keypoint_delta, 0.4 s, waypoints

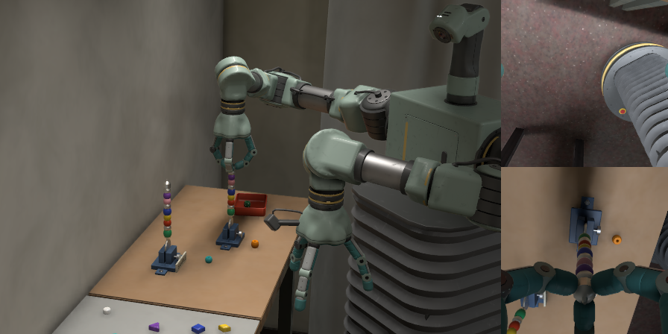R -31 650 1797, 0 100 0, 80 0 -60, 14, tips 0 -15 132, 13 7 132, -13 7 132. L 139 642 1202, 0 100 0, -51 0 86, 142, tips 0 82 147, 71 -41 147, -71 -41 147. Base. Camera 844, 1 34 94, 100 -2 0

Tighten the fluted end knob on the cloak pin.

R500500500530501500472501501t500502499i497498498m503498498 L500500500500500500500500500 B500500500
